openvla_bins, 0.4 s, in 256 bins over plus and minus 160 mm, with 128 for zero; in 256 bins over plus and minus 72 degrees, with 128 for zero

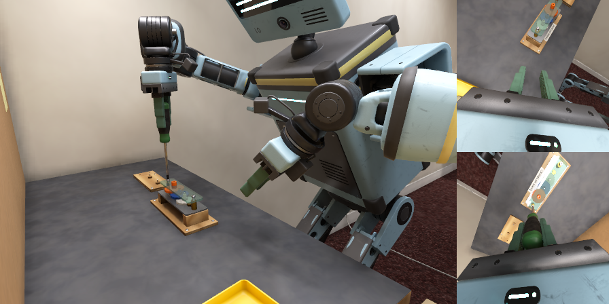R -161 -75 703, 3 97 25, -14 25 -96, 29. L 47 63 530, -52 64 57, 58 -22 78, 30. Base. Camera 322, -2 -97 -25

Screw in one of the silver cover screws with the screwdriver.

128 128 127 129 166 138 1 128 128 128 128 128 128 69 128 128 128
